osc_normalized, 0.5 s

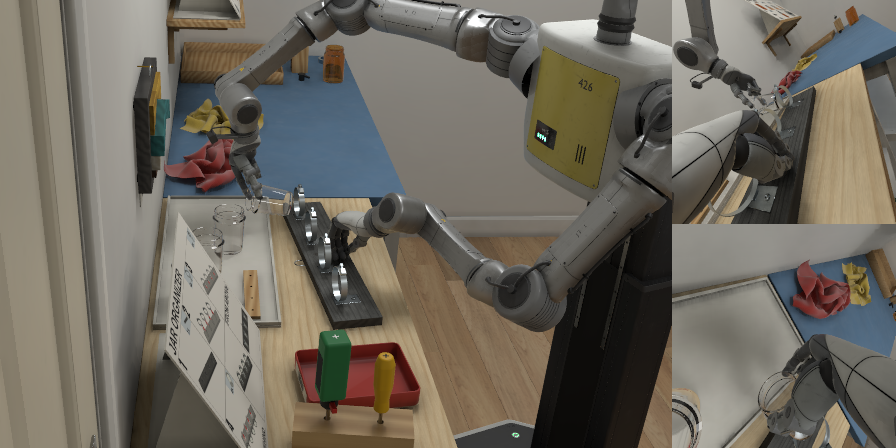R 546 -555 86, -21 41 -89, -7 -91 -41, 39, tips 12 12 134, 17 86 135, 7 48 67, -11 46 60. L 417 -306 33, 9 -25 -96, -31 91 -27, 0, tips 19 -55 131, 24 -62 136, 6 -48 132, -11 -55 131. Camera 1207 1177 968, -41 -79 -46, -90 43 6

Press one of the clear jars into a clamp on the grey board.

[-0.050, -0.004, -0.007, 0.014, 0.014, -0.022, 0.55, 0.000, 0.000, 0.000, 0.000, 0.000, 0.000, 0.000, 0.000, 0.000, 0.000, 0.000, 0.000, 0.000, 0.000, 0.000, 0.000, 0.000, 0.000, 1.00, 0.000, 0.000, 0.000, 0.000, 0.000, 0.000, 0.000, 0.000, 0.000, 0.000, 0.000, 0.000]
